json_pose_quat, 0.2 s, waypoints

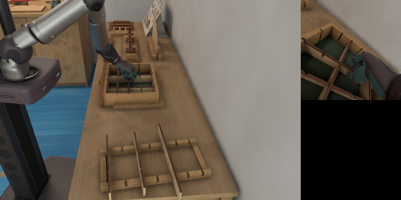R 419 355 49, 5 1 -100, 98 19 6, 1, tips 15 37 124, 24 52 126, 5 53 124, -9 40 60, -20 38 56. Base. Camera 669 -797 724, -9 82 -57, 99 13 2
{"arm": {"position": [0.419, 0.355, 0.049], "rotation": [0.016, 0.637, 0.770, 0.023], "gripper": 0.001, "thumb": [0.015, 0.037, 0.124], "index": [0.024, 0.052, 0.126], "middle": [0.005, 0.053, 0.124], "ring": [-0.009, 0.040, 0.060], "little": [-0.020, 0.038, 0.056]}, "base": [0.000, 0.000, 0.000]}

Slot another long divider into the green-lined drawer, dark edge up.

{"arm": {"position": [0.419, 0.355, 0.044], "gripper": 0.000, "thumb": [0.017, 0.055, 0.117], "index": [0.021, 0.043, 0.122], "middle": [0.005, 0.046, 0.120], "ring": [-0.010, 0.040, 0.059], "little": [-0.019, 0.038, 0.057]}}
